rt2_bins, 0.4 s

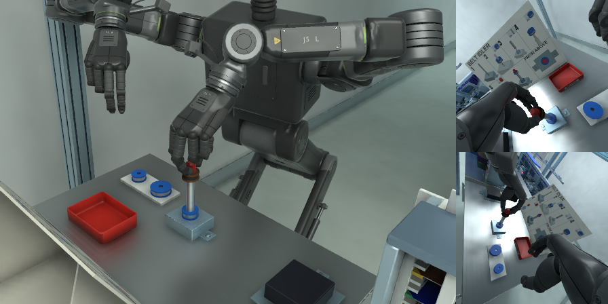R 505 -83 186, 4 3 -100, 82 57 5, 48, tips 14 15 125, 24 78 125, 6 78 125, -10 40 66, -21 39 59. L 558 126 139, 0 0 -100, -98 19 0, 13, tips 15 -32 125, 24 -61 126, 6 -60 126, -10 -40 66, -22 -39 60. Camera 1181 540 588, -76 -42 -49, -50 86 5

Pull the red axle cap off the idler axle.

0 128 128 128 128 128 128 127 128 128 128 128 128 128 128 128 128 128 128 128 128 128 128 128 127 130 128 128 128 255 130 110 120 127 136 125 127 136 124 129 128 126 128 128 126
